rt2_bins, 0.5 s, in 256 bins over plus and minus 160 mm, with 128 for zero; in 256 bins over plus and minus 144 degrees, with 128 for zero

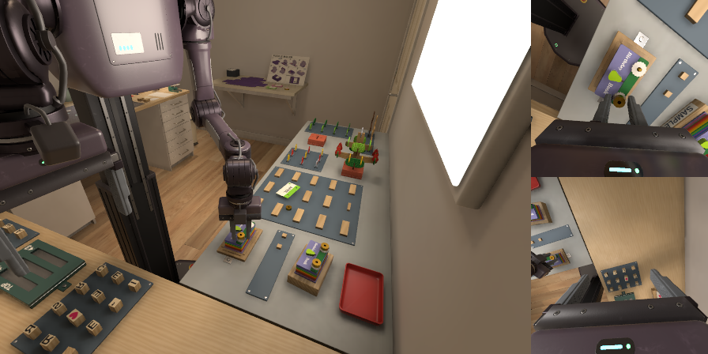R 399 -322 364, 0 0 -100, 0 -100 0, 110. L 380 28 63, 0 1 -100, 80 60 1, 30. Base. Camera 715 -398 595, -44 73 -53, 84 54 3

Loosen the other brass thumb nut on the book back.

0 128 128 128 128 128 128 0 128 129 129 128 128 71 186 128 128 128
